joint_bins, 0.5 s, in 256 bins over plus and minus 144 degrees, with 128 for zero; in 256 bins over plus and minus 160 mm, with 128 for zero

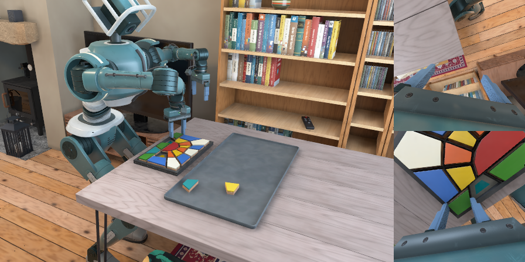R joints 95 -1 -109 111 -93 70 -35, 275 65 31, 1 0 -100, -55 -84 -1, 50. L joints 117 103 -111 139 -90 98 -90, 257 372 124, 0 0 -100, -80 60 0, 109. Torso joints 259. Base. Camera 863 -1158 621, -34 85 -39, 92 38 2

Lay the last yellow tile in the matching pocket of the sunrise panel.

129 128 129 128 129 129 128 151 128 128 128 128 128 128 128 254 128 128 128 128
